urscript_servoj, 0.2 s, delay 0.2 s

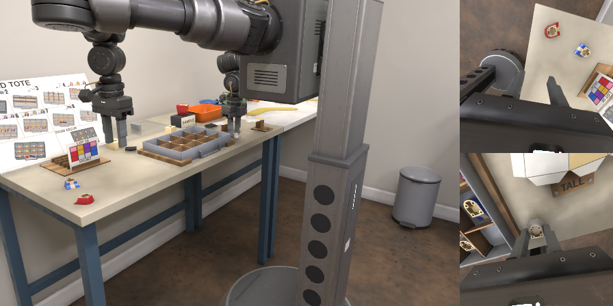R joints 90 20 -120 125 -65 -17 18, 374 -162 35, 0 0 -100, -11 -99 0, 31. L joints 113 73 -119 133 -80 0 58, 349 434 152, 0 0 -100, 100 -1 0, 46. Torso joints 752. Base. Camera -394 970 425, 54 -77 -33, -82 -57 1
servoj([1.5723, 0.3463, -2.0959, 2.1818, -1.1285, -0.2921, 0.3058]) # right
rq_move(183) # right
servoj([1.9726, 1.2668, -2.0824, 2.3216, -1.3996, 0.0004, 1.0131]) # left
rq_move(149) # left
set_torso([0.752])
set_base([0.000, 0.000, 0.0000])

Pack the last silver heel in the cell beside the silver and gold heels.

servoj([1.7155, 0.2387, -2.0048, 2.2315, -1.1666, -0.1297, 0.4599]) # right
rq_move(197) # right
servoj([1.9709, 1.2675, -2.0832, 2.3191, -1.3980, -0.0008, 1.0098]) # left
